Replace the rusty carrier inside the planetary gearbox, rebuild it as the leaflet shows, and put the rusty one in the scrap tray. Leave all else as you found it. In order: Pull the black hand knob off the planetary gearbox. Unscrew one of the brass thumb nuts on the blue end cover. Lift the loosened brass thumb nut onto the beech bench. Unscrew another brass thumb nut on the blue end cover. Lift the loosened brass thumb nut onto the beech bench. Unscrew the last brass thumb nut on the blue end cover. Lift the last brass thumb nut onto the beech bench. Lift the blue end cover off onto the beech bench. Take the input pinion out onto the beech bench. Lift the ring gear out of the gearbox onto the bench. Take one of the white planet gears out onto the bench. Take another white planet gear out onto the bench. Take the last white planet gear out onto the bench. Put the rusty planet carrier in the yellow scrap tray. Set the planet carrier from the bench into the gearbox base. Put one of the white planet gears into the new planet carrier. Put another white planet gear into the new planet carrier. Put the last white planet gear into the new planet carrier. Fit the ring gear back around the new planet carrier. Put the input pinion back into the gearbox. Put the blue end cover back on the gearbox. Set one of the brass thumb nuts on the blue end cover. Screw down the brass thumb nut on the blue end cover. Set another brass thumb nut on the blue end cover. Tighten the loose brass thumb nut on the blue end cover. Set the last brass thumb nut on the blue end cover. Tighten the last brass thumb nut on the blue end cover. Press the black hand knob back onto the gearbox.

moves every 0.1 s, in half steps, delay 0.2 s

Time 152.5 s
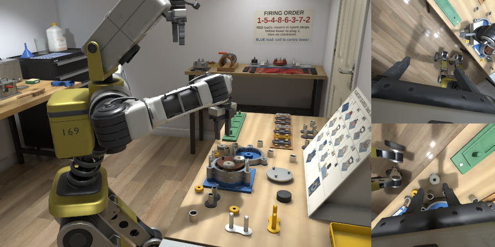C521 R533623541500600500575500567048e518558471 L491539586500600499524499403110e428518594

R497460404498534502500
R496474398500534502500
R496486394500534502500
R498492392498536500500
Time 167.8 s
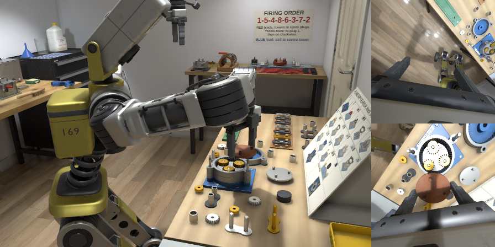C521 R540606464501600500575499566083e516547396 L491539586500600499524499403110e428518594

R558512415500504498500e477520462
R562512417498504498500e482518471
R566512421500506498500e486512481
R568510422500506498500
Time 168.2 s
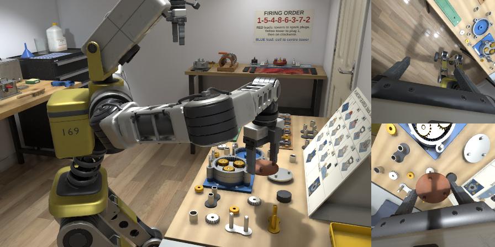C521 R552609445502600500578498563083e510551385 L491539586500600499524499403110e428518594

R568508424500506498500
R570510426498506496500
R573508428498504496500
R573508428500504498500
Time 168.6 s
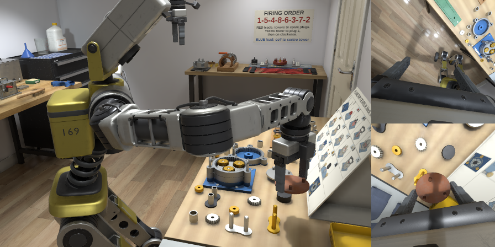C521 R567612427503600500580498559083e509554383 L491539586500600499524499403110e428518594

R573510430500506498500
R573514434500506496500
R566518443500504496500
R553524454
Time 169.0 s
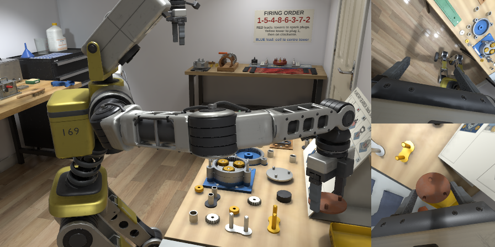C521 R581614413504600499582497557083e513557386 L491539586500600499524499403110e428518594

R538528469500502498500
R523530486500502498500
R512524497
R504510500
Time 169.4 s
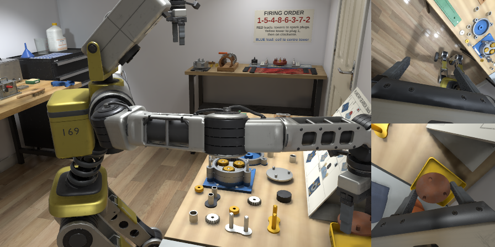C521 R594620400505600499584496554083e519562395 L492539586500600499524499403110e428518594

hold
hold
hold
hold
